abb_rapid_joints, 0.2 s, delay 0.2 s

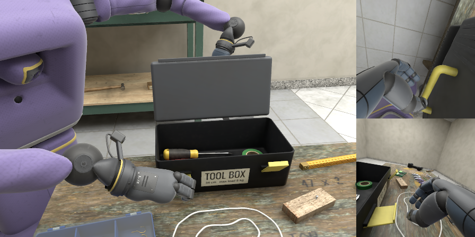R joints 94 10 -93 71 -146 25 -100, 719 97 109, 5 55 -83, 92 29 25, 13, tips 17 26 105, 26 55 106, 7 55 106. L joints 130 82 -123 79 138 -81 87, 547 462 191, 12 -97 -20, 18 -18 97, 37, tips 16 -14 106, 26 -67 107, 7 -67 107. Torso joints 41. Camera 977 -183 509, -57 64 -51, 76 65 -3
T_ROB_R: MoveAbsJ [94.3,9.9,-92.9,71.0,-146.4,24.5,-99.7], vmax, fine, tool0;
T_ROB_R: g_MoveTo 13.2;
T_ROB_R: Set_thumb [16.9,25.9,105.4];
T_ROB_R: Set_index [26.3,54.7,106.4];
T_ROB_R: Set_middle [7.2,54.7,106.4];
T_ROB_L: MoveAbsJ [129.8,82.2,-122.8,79.1,138.0,-80.5,87.4], vmax, fine, tool0;
T_ROB_L: g_MoveTo 37.3;
T_ROB_L: Set_thumb [16.4,-14.1,105.7];
T_ROB_L: Set_index [26.3,-67.0,106.6];
T_ROB_L: Set_middle [7.2,-67.0,106.6];
Set_torso [41.1];

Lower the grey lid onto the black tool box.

T_ROB_R: g_MoveTo 13.3;
T_ROB_R: Set_thumb [16.5,25.9,105.3];
T_ROB_R: Set_index [26.3,54.8,106.2];
T_ROB_R: Set_middle [7.2,54.8,106.2];
T_ROB_L: MoveAbsJ [128.4,81.1,-121.8,85.1,137.4,-75.4,91.5], vmax, fine, tool0;
T_ROB_L: g_MoveTo 24.8;
T_ROB_L: Set_thumb [16.4,-19.8,105.7];
T_ROB_L: Set_index [26.3,-59.6,106.6];
T_ROB_L: Set_middle [7.2,-59.6,106.6];
